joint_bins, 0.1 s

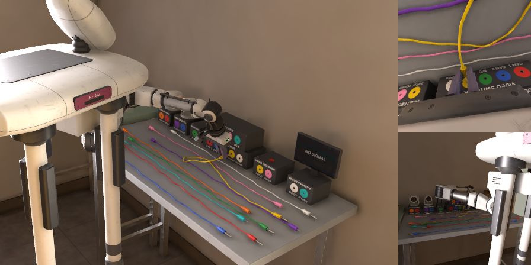R joints -31 95 92 113 -74 -77 -65, 731 -220 897, 35 -11 -93, 33 94 1, 12. Torso joints 612. Base. Camera -817 -965 1729, 80 45 -40, 51 -86 6

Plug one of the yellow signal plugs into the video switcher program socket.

129 128 128 126 128 128 129 0 128 128 128 128
